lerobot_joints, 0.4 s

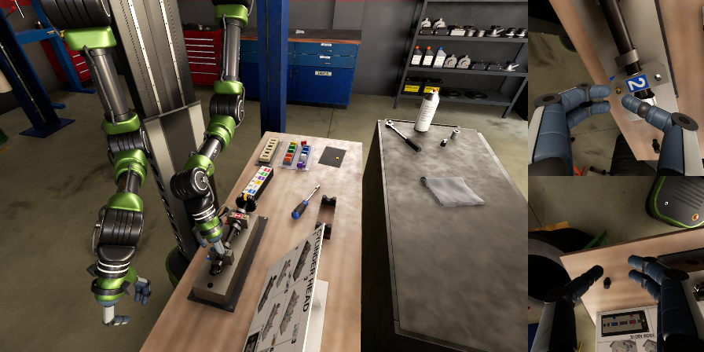R joints 24 -3 99 -27 -66 -135, 441 -432 942, 0 1 -100, -43 90 1, 35, tips 0 -27 146, 12 25 147, -12 25 147. L joints -54 20 68 -25 -72 -121, 411 -188 928, -19 0 -98, 98 3 -19, 13, tips 0 16 129, 12 -15 131, -12 -14 130. Torso joints 804. Base. Camera 907 -402 1599, -59 52 -62, 68 73 -2
{"right_j1.pos": 24.1, "right_j2.pos": -3.2, "right_j3.pos": 99.1, "right_j4.pos": -27.0, "right_j5.pos": -66.1, "right_j6.pos": -134.7, "right_grip.pos": 27, "right_thumb_x.pos": 0.0, "right_thumb_y.pos": -26.6, "right_thumb_z.pos": 145.6, "right_index_x.pos": 11.5, "right_index_y.pos": 25.1, "right_index_z.pos": 146.7, "right_middle_x.pos": -11.5, "right_middle_y.pos": 25.0, "right_middle_z.pos": 146.7, "left_j1.pos": -53.6, "left_j2.pos": 20.4, "left_j3.pos": 68.2, "left_j4.pos": -24.9, "left_j5.pos": -72.4, "left_j6.pos": -120.6, "left_grip.pos": 11, "left_thumb_x.pos": 0.0, "left_thumb_y.pos": 15.8, "left_thumb_z.pos": 129.4, "left_index_x.pos": 11.5, "left_index_y.pos": -15.3, "left_index_z.pos": 131.0, "left_middle_x.pos": -11.5, "left_middle_y.pos": -13.8, "left_middle_z.pos": 130.1, "t1.pos": 803.9, "forward.pos": 0.0, "left.pos": 0.0, "turn_left.pos": 0.0}

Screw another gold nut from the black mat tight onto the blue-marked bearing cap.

{"right_j1.pos": 24.0, "right_j2.pos": -3.2, "right_j3.pos": 99.1, "right_j4.pos": -27.1, "right_j5.pos": -66.1, "right_j6.pos": -134.7, "right_grip.pos": 28, "right_thumb_x.pos": 0.0, "right_thumb_y.pos": -27.1, "right_thumb_z.pos": 145.8, "right_index_x.pos": 11.5, "right_index_y.pos": 25.2, "right_index_z.pos": 146.6, "right_middle_x.pos": -11.5, "right_middle_y.pos": 25.1, "right_middle_z.pos": 146.6, "left_j1.pos": -53.5, "left_j2.pos": 26.1, "left_j3.pos": 59.4, "left_j4.pos": -27.8, "left_j5.pos": -96.6, "left_j6.pos": -68.8, "left_grip.pos": 11, "left_thumb_x.pos": 0.0, "left_thumb_y.pos": 16.1, "left_thumb_z.pos": 129.6, "left_index_x.pos": 11.5, "left_index_y.pos": -14.9, "left_index_z.pos": 130.8, "left_middle_x.pos": -11.5, "left_middle_y.pos": -14.5, "left_middle_z.pos": 130.4, "t1.pos": 803.9, "forward.pos": 0.0, "left.pos": -0.2, "turn_left.pos": 0.0}
